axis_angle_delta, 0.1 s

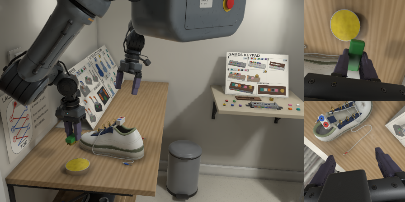R 402 -97 239, -2 26 -97, 100 9 0, 94. L 370 183 113, -3 -2 -100, 89 46 -4, 27. Base. Camera -542 642 648, 68 -64 -36, -68 -73 3

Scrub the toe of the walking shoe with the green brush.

right position: 0.0 0.0 0.0
left position: 4.0 -3.2 1.1; rotation: -0.34 0.93 -0.14 3.3; gripper: 0.0
base: 0.0 0.0 0.0
